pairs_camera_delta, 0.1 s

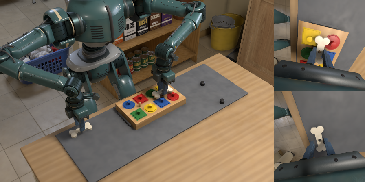R -238 144 1428, 2 76 65, 59 52 -62, 33. L 115 -3 1541, 1 76 65, 58 52 -63, 21. Base. Camera 1073, -2 -76 -65

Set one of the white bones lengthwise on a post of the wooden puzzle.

R: position x=+0 y=+11 z=+9 | L: position x=+0 y=+7 z=+6 grip=-10 | base forward=+0 left=+0 turn_left=+0.0
